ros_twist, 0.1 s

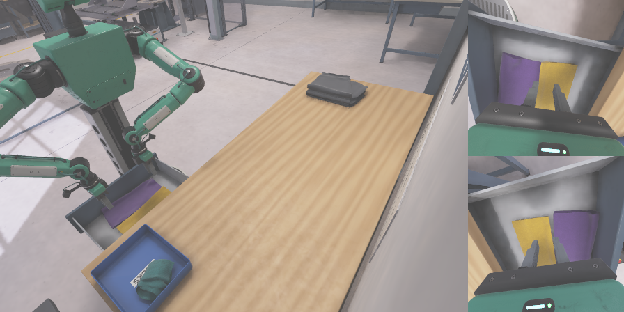R 420 -341 805, 18 1 -98, -98 -1 -18, 31. L 421 -101 806, 18 0 -98, 98 1 18, 31. Base. Camera 1349 -467 1646, -52 53 -67, 77 63 -10

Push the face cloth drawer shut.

right_twist: {linear: {x: 0.000, y: 0.000, z: 0.000}, angular: {x: 0.00, y: 0.00, z: 0.00}}
right_gripper: {position: 0.031}
left_twist: {linear: {x: 0.000, y: 0.000, z: 0.000}, angular: {x: 0.00, y: 0.00, z: 0.00}}
left_gripper: {position: 0.031}
cmd_vel: {linear: {x: 0.000, y: 0.000}, angular: {z: 0.00}}
